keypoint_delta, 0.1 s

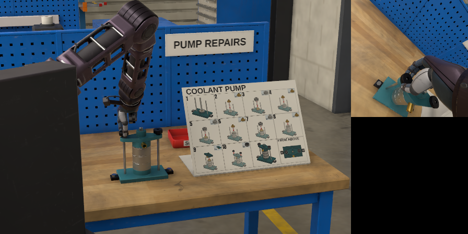R -165 554 1629, 0 100 0, -25 0 97, 22, tips 14 22 104, 19 58 105, 5 56 105, -8 35 47, -19 35 43. Base. Camera 712, 0 30 96, 100 0 0

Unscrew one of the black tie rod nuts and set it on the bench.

R501500500506499520492499480t499513496i499491497m500495498r500500500l500500500 B500500500
